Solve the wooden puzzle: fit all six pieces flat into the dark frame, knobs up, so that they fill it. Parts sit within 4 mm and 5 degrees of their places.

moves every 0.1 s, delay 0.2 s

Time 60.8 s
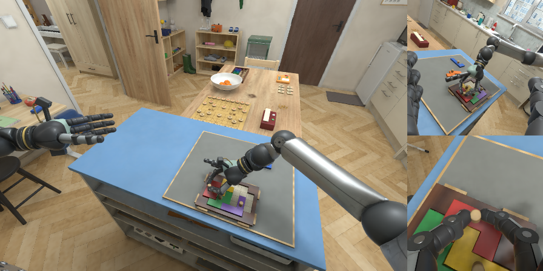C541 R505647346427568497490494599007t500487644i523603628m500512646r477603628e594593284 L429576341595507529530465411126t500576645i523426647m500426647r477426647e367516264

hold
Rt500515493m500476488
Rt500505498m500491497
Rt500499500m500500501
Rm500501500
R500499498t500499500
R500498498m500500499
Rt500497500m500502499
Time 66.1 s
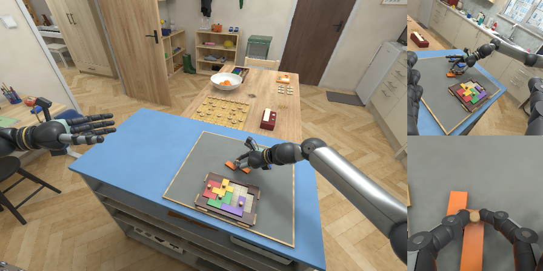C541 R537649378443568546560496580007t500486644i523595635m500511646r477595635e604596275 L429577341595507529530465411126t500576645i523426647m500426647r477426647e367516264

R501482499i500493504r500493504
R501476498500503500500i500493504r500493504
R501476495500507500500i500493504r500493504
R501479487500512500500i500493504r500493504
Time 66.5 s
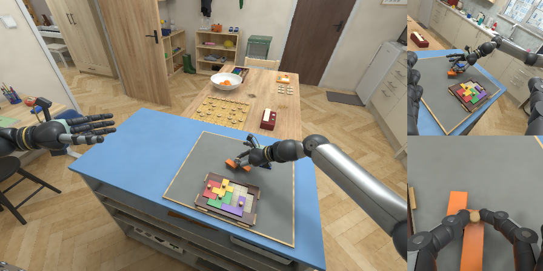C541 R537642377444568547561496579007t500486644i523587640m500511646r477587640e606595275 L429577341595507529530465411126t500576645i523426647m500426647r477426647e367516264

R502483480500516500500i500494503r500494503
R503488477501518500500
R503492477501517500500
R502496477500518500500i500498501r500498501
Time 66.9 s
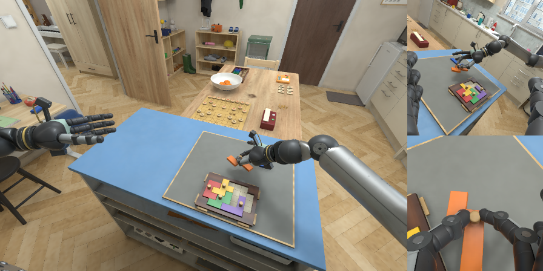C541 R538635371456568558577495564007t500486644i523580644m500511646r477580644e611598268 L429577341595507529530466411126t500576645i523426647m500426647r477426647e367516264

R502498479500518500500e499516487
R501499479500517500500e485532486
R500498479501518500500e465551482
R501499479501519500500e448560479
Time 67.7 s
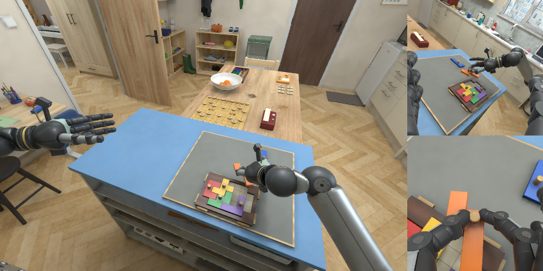C541 R540634353492568573599496514007t500486644i523578645m500511646r477578645e589628252 L429576341595507529530465411126t500576645i523426647m500426647r477426647e367516264

R502499476500519500500e489510486
R502501475500518500500e508501490
R502503475500515499500e524493495
R502506478500511500500e533486500
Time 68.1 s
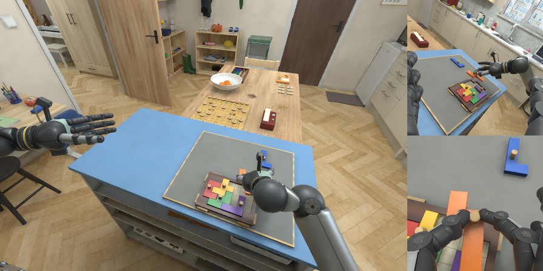C541 R542634343512568572599496487007t500486644i523578645m500511646r477578645e583634245 L429577341595507529530465411126t500576645i523426647m500426647r477426647e367516264

R503508484500507500500e533483504
R502508491500504500500e523486505
R501506497e512492504
R500503499e506496502
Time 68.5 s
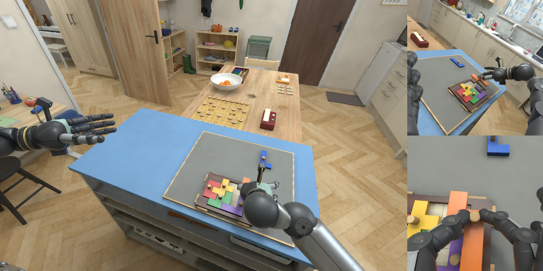C541 R543638337521568570597496475007t500486644i523578645m500511646r477578645e596628245 L429577341595507529530465411126t500576645i523426647m500426647r477426647e367516264

Re504497501
hold
hold
hold
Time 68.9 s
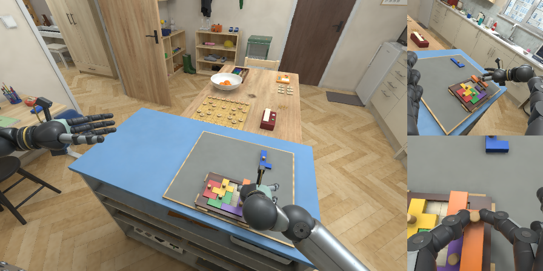C541 R543639337521568570597496475007t500486644i523578645m500511646r477578645e598626246 L429577341595507529530465411126t500576645i523426647m500426647r477426647e367516264

R501505499498499501500
R500509499497499501500e498504495
R500511499498499501500e505497499
R501510499e510493503
R501507499e508494503
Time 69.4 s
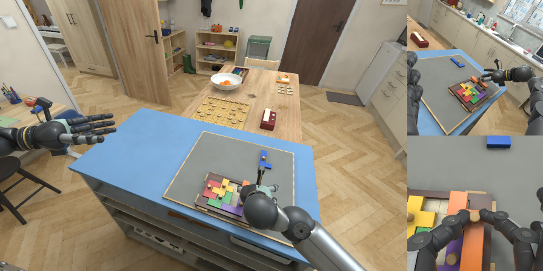C541 R542641337520570569597496476007t500486644i523578645m500511646r477578645e598626245 L429577341595507529530465411126t500576645i523426647m500426647r477426647e367516264

Re504497502
hold
R500500498
hold
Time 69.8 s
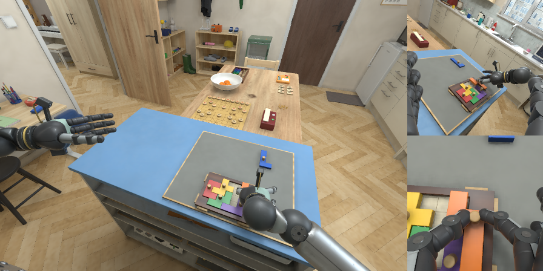C541 R542644337520570568597496476007t500486644i523578645m500511646r477578645e601625245 L429577341595507529530465411126t500576645i523426647m500426647r477426647e367516264

R501499499
hold
hold
hold
R501501499
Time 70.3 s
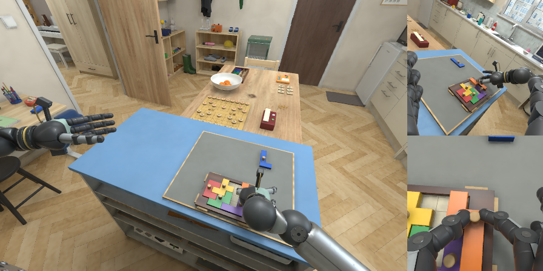C541 R542644337519570569597496476007t500486644i523578645m500511646r477578645e601624245 L429577341595507529530465411126t500576645i523426647m500426647r477426647e367516264

R501503499e506494503
R501505499
R501505499
R501504498
R500504498e505496503
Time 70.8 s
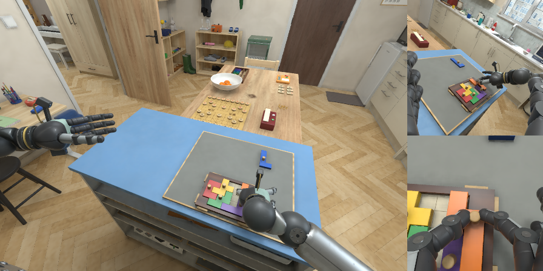C541 R543646337520570568597496476007t500486644i523578645m500511646r477578645e603622247 L429577341595507529530465411126t500576645i523426647m500426647r477426647e367516264

R500504499e505495503
R501502499e503497502
Rm500471484
hold
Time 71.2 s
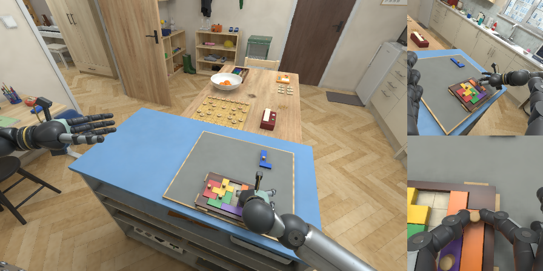C541 R542648337519570569597496476007t500486644i523578645m500511646r477578645e605620248 L429577341595507529530465411126t500576645i523426647m500426647r477426647e367516264

hold
Rt500510496m500484494
R500499499t500499500m500499500
Rm500501500
R501499499
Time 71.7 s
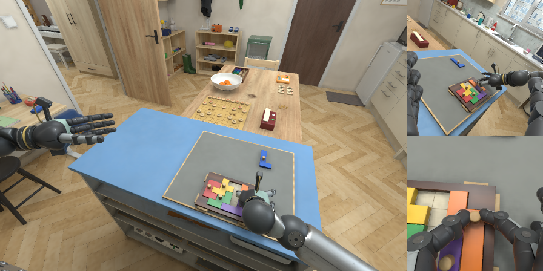C541 R542648337520570569597496476009t500486644i523578645m500512647r477578645e605620248 L429576341595507529530465411126t500576645i523426647m500426647r477426647e367516264

Rt500500499m500500499
R501498499t500499500m500500499e501498501
Rt500497500m500503500e501498502
Rt500496500m500503500
R500500498t500497500m500502500
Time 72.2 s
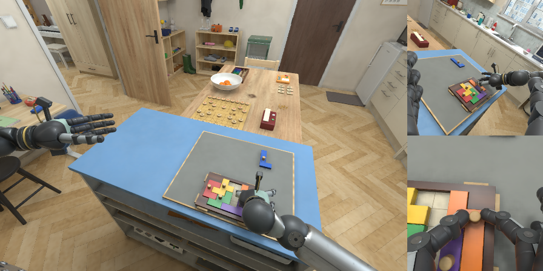C541 R543647337519570569597496476013t500484644i523578645m500514646r477578645e606620248 L429577341595507529530465411126t500576645i523426647m500426647r477426647e367516264

Rt500499500i500512494m500502500r500512494
R501498499t500499500i500514492m500503500r500514492
R501491499t500495500i500514492m500506500r500517489
R500483499t500492500i500512491m500509500r500515489e494504499
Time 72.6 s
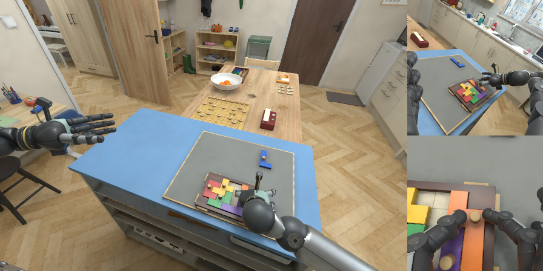C541 R543647337520570569597496476018t500481644i523583643m500517646r477583643e606620248 L429577341595507529530465411126t500576645i523426647m500426647r477426647e367516264

R501477502500502500500t500490500i500512491m500509500e492505503
R504476506500504500500r500507495
R507481515500508500500r500503497
R511488524501513500500i500502498
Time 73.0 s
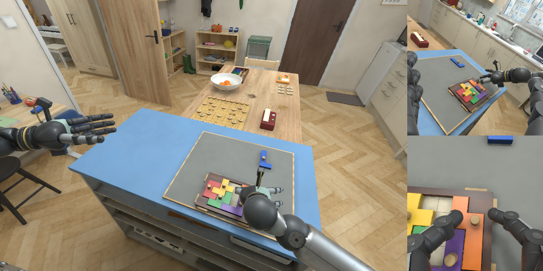C541 R543640338521570568597496475034t500473644i523599632m500525646r477600631e602622249 L429577341595507529530466411126t500576645i523426647m500426647r477426647e367516265

R513494528501516499500r500501499
R513498528501517499500
R512499526501517499500
R511499524501517500500e487484530
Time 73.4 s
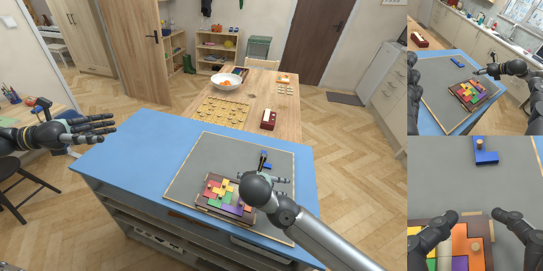C541 R548636348534570563590496456040t500470644i523602629m500527646r477602629e597618261 L429577341595507529530465411126t500576645i523426647m500426647r477426647e367516264

R510499523500517500500e485483530
R511499524500517499500e482483529
R511500524500517499500e480484526
R512499525501517499500e477484526
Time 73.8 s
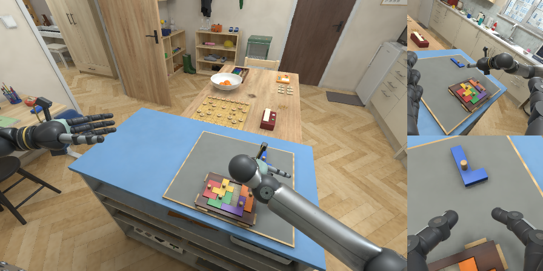C541 R553636359550569552575496434040t500470644i523603629m500528646r477603629e590611273 L429577341595507529530465411126t500576645i523426647m500426647r477426647e367516264

R512500526501517500500e474484525
R512501527500517500500e470484524
R512504527500515499500e465484522
R512506525501512499500e465487518
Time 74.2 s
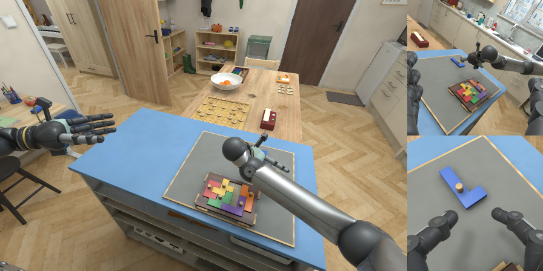C541 R558636371562569538555496417040t500470644i523603629m500528646r477603629e579604284 L429577341595507529530465411126t500576645i523426647m500426647r477426647e367516264

R510506520501509500500e469491512
R507506514501505500500e476495507
R505504506e485498503
R502502501e493500501
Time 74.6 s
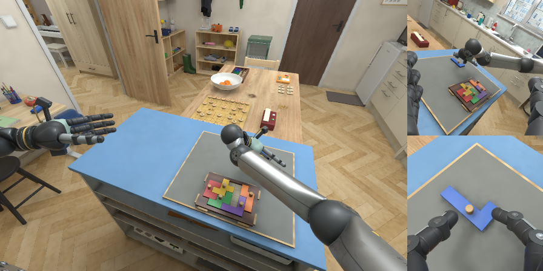C541 R563639380568568526540495408040t500470644i523603629m500528646r477603629e567600289 L429577340595507529530465411126t500576645i523426647m500426647r477426647e367516264

hold
hold
hold
R503504499t500501500m500499500
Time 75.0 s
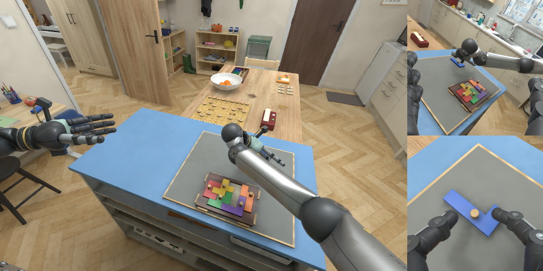C541 R564640382569568526540496408040t500470644i523603629m500528646r477603629e566600290 L429577340595507529530465411126t500576645i523426647m500426647r477426647e367516264

R506509500t500504500m500495500
R507512501
R506513501t500504500e488504499
R504513500t500504500m500495500e488504499
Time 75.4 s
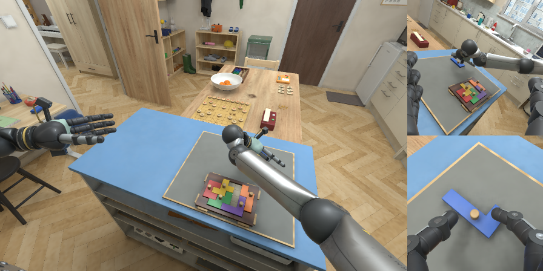C541 R565643382569568526540496408036t500472644i523603629m500525646r477603629e565601289 L429577341595507529530465411126t500576645i523426647m500426647r477426647e367516264

R503510500t500504500
R502507499m500496500
R501504498t500504500m500496500
Rm500496500
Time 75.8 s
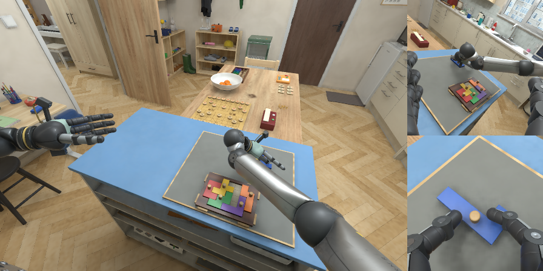C541 R567648383569568526540496408026t500476644i523603629m500520646r477603629e562603288 L429577341595507529530465411126t500576645i523426647m500426647r477426647e367516264

Rt500504500m500496500
Rm500495500
Rt500504500
Rm500495500
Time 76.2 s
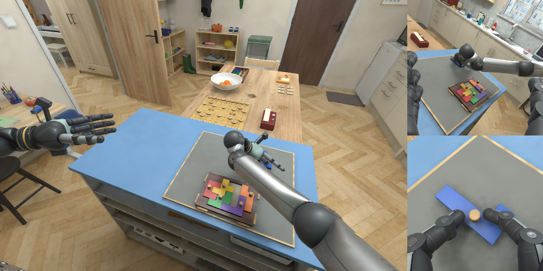C541 R567649383569568526540496408018t500480644i523603629m500516646r477603629e562603288 L429577341595507529530465411126t500576645i523426647m500426647r477426647e367516264

R501499499t500503501m500495500
Rt500503501m500495500
Rt500499500m500498499
Rt500507497i500497503m500488494r500497503
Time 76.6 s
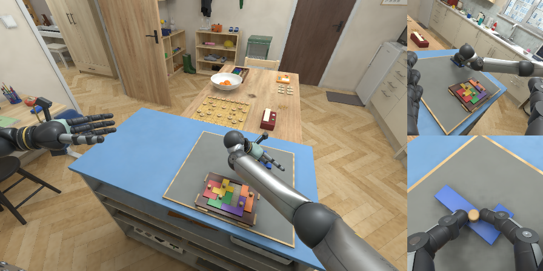C541 R567649383569568526540496408012t500483645i523603629m500512647r477603629e562603288 L429577341595507529530465411126t500576645i523426647m500426647r477426647e367516264

Rt500515493i500494505m500477487r500494505
Rt500520490m500471483r500494505
Ri500494505r500494505
Rt500519491i500494505r500494505
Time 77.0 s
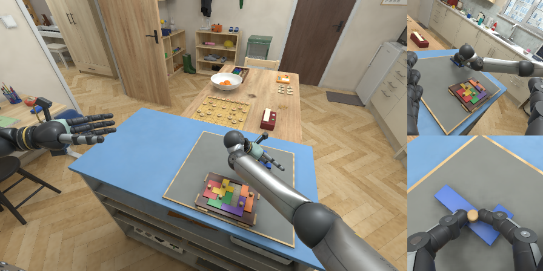C541 R567649383569568526540496408008t500484644i523599632m500509645r477599632e562603288 L429577341595507529530465411126t500576645i523426647m500426647r477426647e367516264

Ri500493505r500494505
Ri500505495r500505495
Ri500505496r500504496
Ri500509493
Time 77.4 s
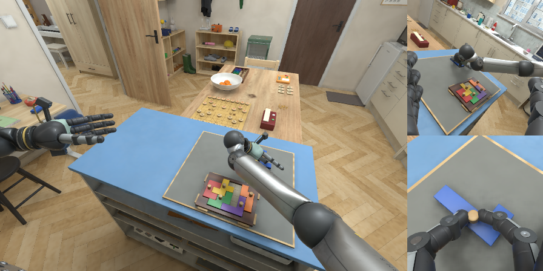C541 R567649383569568526540496408007t500484644i523592638m500509645r477593637e562603288 L429577341595507529530465411126t500576645i523426647m500426647r477426647e367516264

Ri500507494r500504496
Rr500505496
Rr500505496
hold
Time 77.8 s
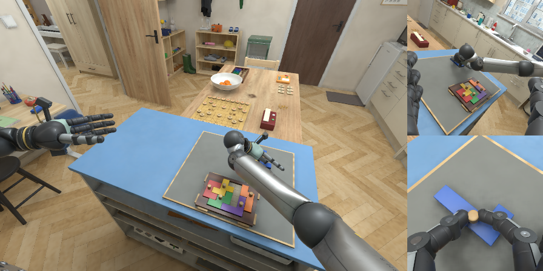C541 R567649383569568526540496408007t500484644i523601630m500509645r477594636e562603288 L429577341595507529530465411126t500576645i523426647m500426647r477426647e367516264

hold
hold
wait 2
Re504500500
hold
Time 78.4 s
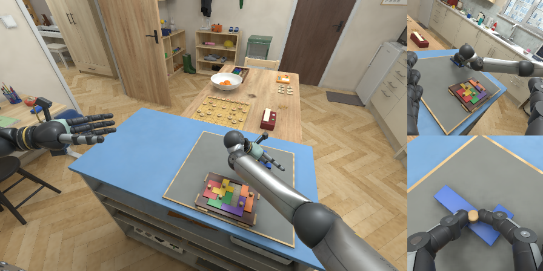C541 R567649383569568526540496408007t500484644i523603628m500509645r477596635e562603288 L429577341595507529530465411126t500576645i523426647m500426647r477426647e367516264

Re507500499
hold
R502498498e506499500
R500492498e506498501
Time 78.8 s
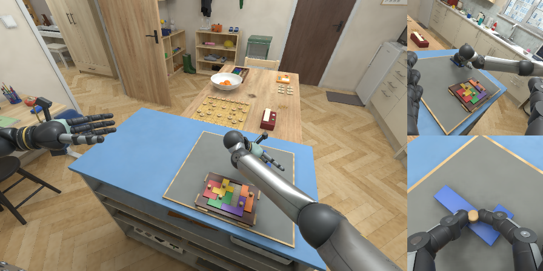C541 R567649383569568526540496408007t500484644i523603628m500509645r477596635e565603288 L429577341595507529530465411126t500576645i523426647m500426647r477426647e367516264

R501483498
R501481499500497500500
R501483498500493500500
R501488497500489501500
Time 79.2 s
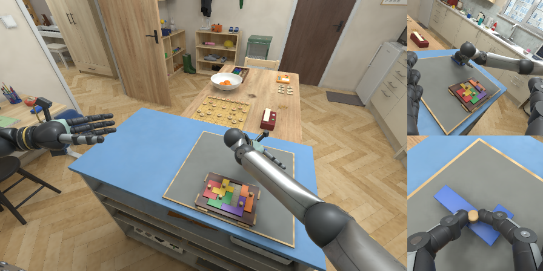C541 R567644383568568528541496409007t500484644i523603628m500509645r477597634e569602288 L429577340595507529530465411126t500576645i523426647m500426647r477426647e367516264

R501490496500485501500
R500490494500482500500
R499491493500481500500
R499493494500481500500
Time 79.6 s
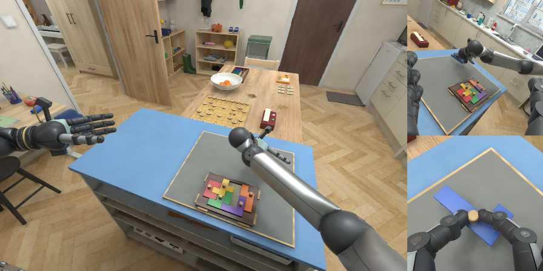C541 R566639382560568542560496420007t500484644i523603628m500509645r477597634e580606282 L429577340595507529530465411126t500576645i523426647m500426647r477426647e367516264

R499495493500482500500
R498495493500481500500
R498496493500482500500
R498497493500482500500
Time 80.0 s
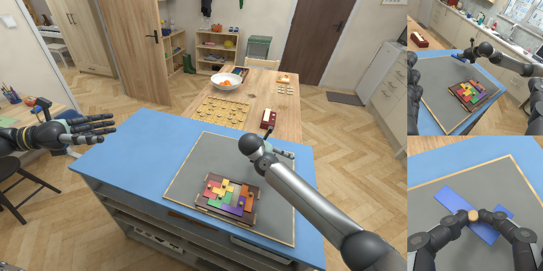C541 R565636380546568557580495440007t500484644i523603628m500509645r477597634e588612273 L429577341595507529530465411126t500576645i523426647m500426647r477426647e367516264

R498497493500481501500
R498497493500481501500
R498498494501482501500e491521478
R498498494501481500500e485521479
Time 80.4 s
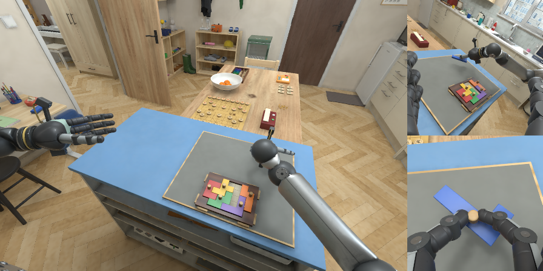C541 R563635378529569567593495465007t500484644i523603628m500509645r477597634e588622263 L429577341595507529530465411126t500576645i523426647m500426647r477426647e367516264

R499498494500481500500e475521481
R498498494500481501500e467519485
R499498495501482501500e464514492
R500499495501482500500
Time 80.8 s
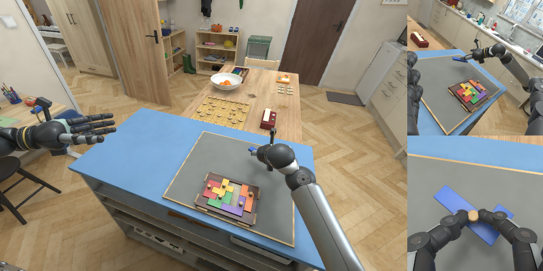C541 R561635376508568573600496493007t500484644i523603628m500509645r477597634e578631255 L429577341595507529530466411126t500576645i523426647m500426647r477426647e367516264

R499499495500482500500
R499499494500481500500
R499499495500481500500e467489523
R499499495500481500500e477483530
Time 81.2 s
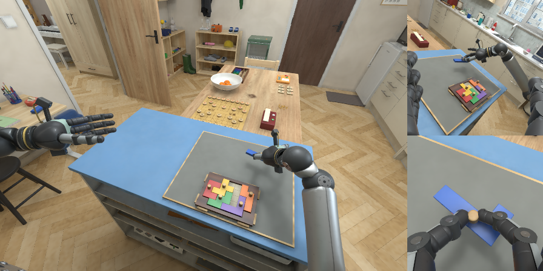C541 R561635374488568573598496520007t500484644i523603628m500509645r477597634e560633256 L429577341595507529530465411126t500576645i523426647m500426647r477426647e367516264

R499499496500482500500e494480531
R501492500501486499500e533486519
R501493500501490499500e573491500
R501504494498493500500e573492491
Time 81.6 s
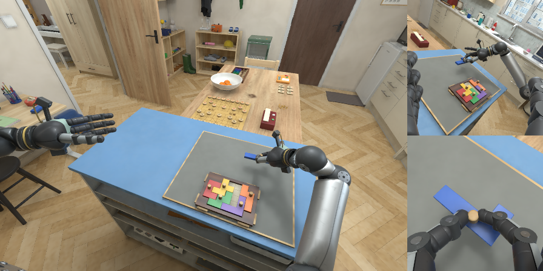C541 R559633373470567568589494544007t500484644i523603628m500509645r477597634e560627266 L429577341595507529530465411126t500576645i523426647m500426647r477426647e368516264

R500507492497494501500e545492494
R499502495499494501500e521493501
R499500498500494501500e514493503
R500500498500493500500e515491503
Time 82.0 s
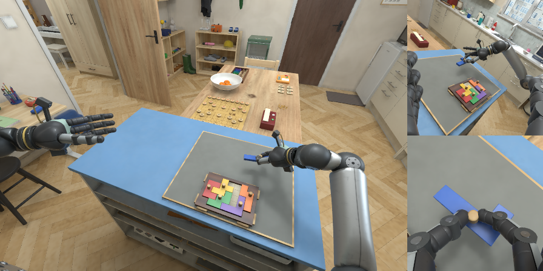C541 R558635372464568564585495553007t500484644i523603628m500509645r477597634e580624264 L429576341595507529530466411126t500576645i523426647m500426647r477426647e367516264

R500499497500488500500e523485506
R500499495500483501500e529480508
R500500495500481501500e528476511
R498500496500481500500e526473512
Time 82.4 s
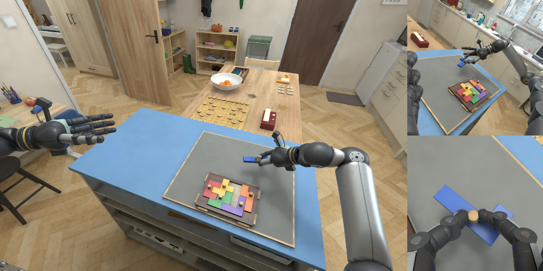C541 R558635371453568556574496567007t500484644i523603628m500509645r477597634e590619266 L429577341595507529530465411126t500576645i523426647m500426647r477426647e367516264

R497499496500481500500e524470514
R498499495500481500500e521467515
R498499495500481500500e518464517
R498499495500481500500e513462520
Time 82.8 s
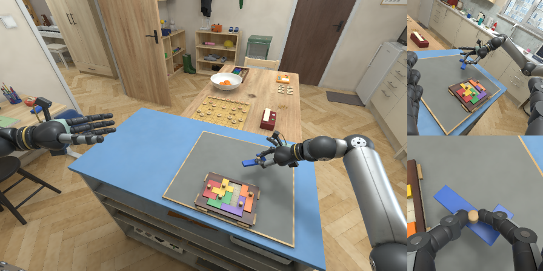C541 R556635369439568541552495585007t500484644i523603628m500509645r477597634e600606271 L429577341595507529530465411126t500576645i523426647m500426647r477426647e367516264

R498499495500481500500e508460522
R497499495500481500500e501457525
R496499495499481501500e492453528
R496499495499482501500e483453529
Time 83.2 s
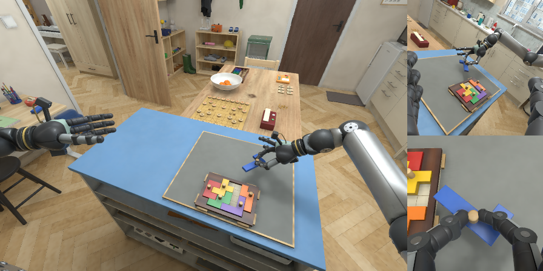C541 R554635367430568522526495596007t500484644i523603628m500509645r477597634e604590279 L429577341595507529530465411126t500576645i523426647m500426647r477426647e367516264

R498498495500486500500e480462526
R499498495500488499500e474467524
R498500495499490499500e465471524
R497499496500491500500e461477522
